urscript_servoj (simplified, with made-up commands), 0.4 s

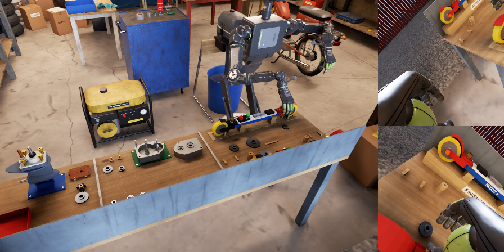R joints 44 24 -43 93 22 -81 41, 576 -132 108, 1 1 -100, 100 0 1, 38, tips 22 23 124, 21 77 126, 3 76 125, -13 77 122, -28 79 109. L joints 44 82 -41 132 67 -65 36, 401 287 224, 0 -1 -100, -96 27 0, 23, tips 15 -21 125, 15 -73 126, 6 -43 74, -10 -40 66, -21 -39 59. Torso joints 441. Base. Camera 1604 -1226 1089, -71 30 -64, 37 93 1
right: servoj([0.7616, 0.4102, -0.7498, 1.6231, 0.3831, -1.4209, 0.7135])
right: rq_move(153)
right: set_thumb([0.022, 0.023, 0.124])
right: set_index([0.021, 0.077, 0.126])
right: set_middle([0.003, 0.076, 0.125])
right: set_ring([-0.013, 0.077, 0.122])
right: set_little([-0.028, 0.079, 0.109])
left: servoj([0.7723, 1.4294, -0.7226, 2.3117, 1.1719, -1.1307, 0.6308])
left: rq_move(195)
left: set_thumb([0.015, -0.021, 0.125])
left: set_index([0.015, -0.073, 0.126])
left: set_middle([0.006, -0.043, 0.074])
left: set_ring([-0.010, -0.040, 0.066])
left: set_little([-0.021, -0.039, 0.059])
set_torso([0.441])
set_base([0.000, 0.000, 0.0000])

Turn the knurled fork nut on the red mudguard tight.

right: servoj([0.7183, 0.4472, -0.7437, 1.7129, 0.3799, -1.4572, 0.7346])
right: rq_move(141)
right: set_thumb([0.009, 0.018, 0.124])
right: set_middle([0.003, 0.077, 0.125])
right: set_little([-0.028, 0.078, 0.109])
left: servoj([0.7698, 1.4370, -0.7224, 2.3129, 1.1752, -1.1228, 0.6293])
set_base([0.000, 0.000, -0.0006])
